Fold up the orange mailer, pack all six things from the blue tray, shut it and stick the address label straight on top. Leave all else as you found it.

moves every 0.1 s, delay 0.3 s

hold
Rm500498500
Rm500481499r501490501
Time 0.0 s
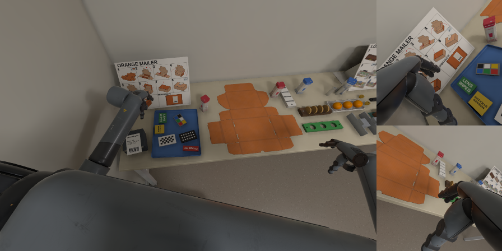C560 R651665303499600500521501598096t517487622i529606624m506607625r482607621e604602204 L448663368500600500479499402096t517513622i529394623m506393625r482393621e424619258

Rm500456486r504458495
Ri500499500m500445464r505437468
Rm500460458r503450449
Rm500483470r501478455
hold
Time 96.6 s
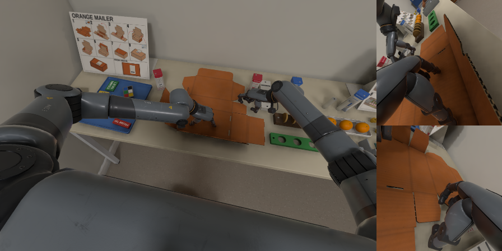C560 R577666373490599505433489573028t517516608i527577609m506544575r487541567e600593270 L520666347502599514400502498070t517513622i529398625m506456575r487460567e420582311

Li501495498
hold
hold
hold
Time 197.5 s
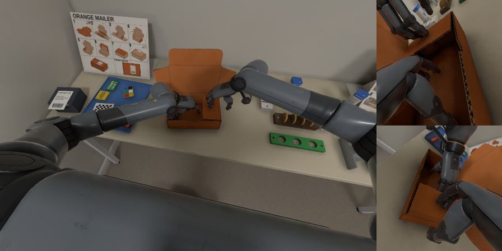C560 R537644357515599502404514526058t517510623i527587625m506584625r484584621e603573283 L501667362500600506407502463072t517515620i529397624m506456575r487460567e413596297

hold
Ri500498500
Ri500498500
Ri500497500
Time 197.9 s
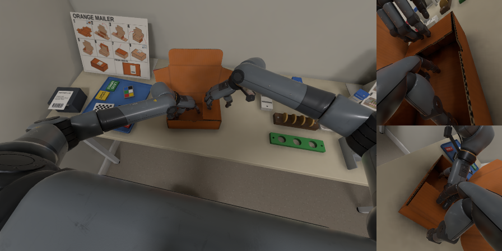C560 R536644358514599508401514505059t517510623i527586625m506584625r484584621e601573285 L501667362500600506407502463072t517515620i529397624m506456575r487460567e413596297

hold
Rt500501500m500499500r500499500
R499507503499500502500t500506500i499495500m500495500r500495500
R497514505499500505500
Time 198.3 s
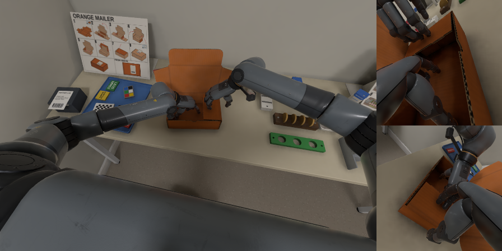C560 R536644358514599508401514505058t517510623i527584625m506584625r484584621e601573285 L501667362500600506407502463072t517515620i529397624m506456575r487460567e413596297

R498520506498500507500i500495500m500495500r500495500
R500521507497500507500t500504500i500495500m500495500r500495500
R503521507497500506500i500495500m500495500r500495500
R504522506497500505500t500503500i500495500m500495500r500495500
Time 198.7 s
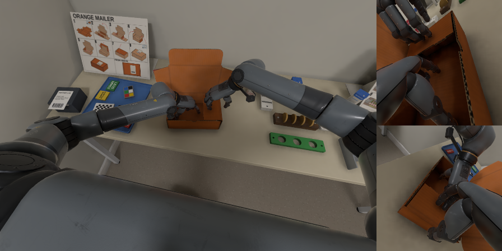C560 R535648359509599507401509505048t517515623i527580625m506579625r484580621e599576285 L501667362500600506407502463072t517515620i529397624m506456575r487460567e413596297

R506522506497500503500t500504500i500495500m500498500r500495500
R507522506497500501500i500495500m500501500r500495500
R508521506t500504500i500501500r500495500
R508521504498500499500t500504500r500501500
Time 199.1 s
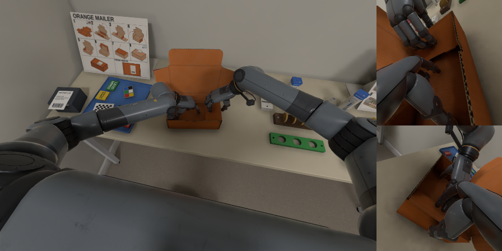C560 R536656360501600503400500505039t517518623i526574625m506574624r485574621e595581286 L501667362500600506407502463072t517515620i529397624m506456575r487460567e413596297

R506517503t500504500r500501500
Rt500504500
R503505503t500504500r500499500
Rt500504500i500499500
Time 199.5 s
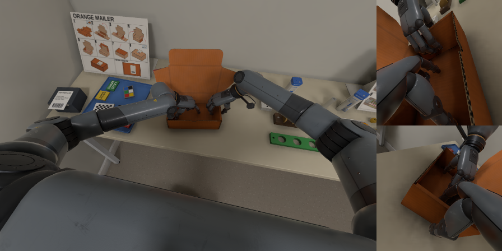C560 R538663361500600500400500504036t517523623i526575625m506576625r485573621e591584287 L501667362500600506407502463072t517515620i529397624m506456575r487460567e413596297

Rt500503500i500499500
R503505503t500503500i500499500r500499500
hold
R502504503t500502500i500499500
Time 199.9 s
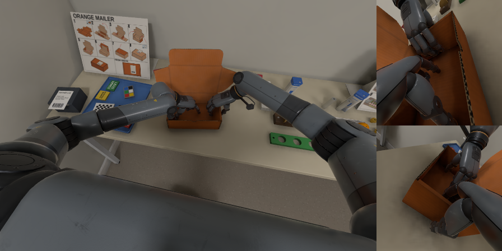C560 R538664361500600500400500504032t517528623i526576625m506576625r485575621e590584287 L501667362500600506407502463072t517515620i529397624m506456575r487460567e413596297

R502504503t500503500
Rm500499500
Rt499502500
R502504503t499502500i500499500
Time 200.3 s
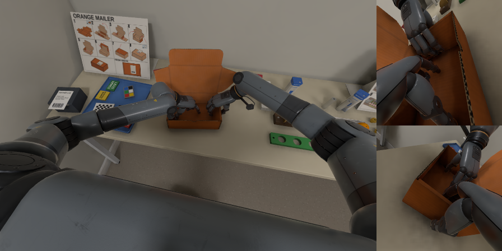C560 R538664361500600500400500504029t517531623i526576625m506577625r485575621e590584287 L501667362500600506407502463072t517515620i529397624m506456575r487460567e413596297

Rt500502500
Rt500503500
Rt501504499i500496500m500498500
Rt502513495i499490498m500495499r500497499
Rt503522491i499485497m500492498r500495499
Rt503523490i499484497m500491498
Ri499485497
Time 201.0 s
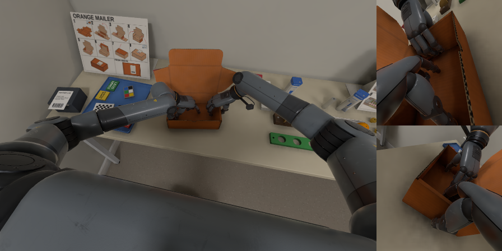C560 R538664362500600500400500504025t517535623i526575625m506576625r485575621e590584287 L501667362500600506407502463072t517515620i529397624m506456575r487460567e413596297

hold
Rt503522491i499486497r500496499
hold
hold
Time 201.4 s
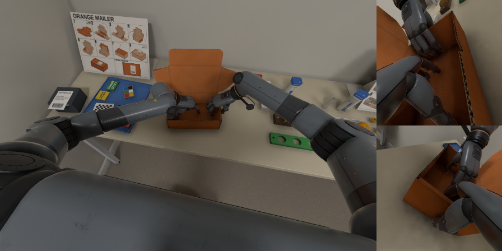C560 R538664361500600500400500504019t517537622i526572624m506573624r485573621e590584287 L501667362500600506407502463072t517515620i529397624m506456575r487460567e413596297

hold
L498507501t500483504
L497510499i499509501
L497507499t500486503i499507501
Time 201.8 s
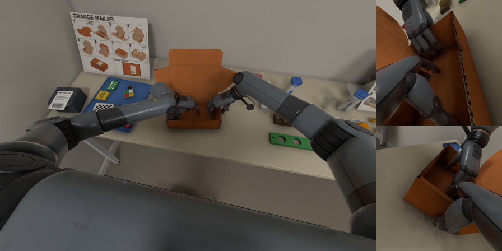C560 R539665361500600500400500504016t517538622i526570624m506572624r485572620e590584287 L501667362500600506407502463072t517515620i529397624m506456575r487460567e413596297

R499502502500501500500 L496502498i499506500
Rt503520491i499488497m500494499 L498489498i499507501
L499474498t501492501i499506500
L500460498t501496501i500505501
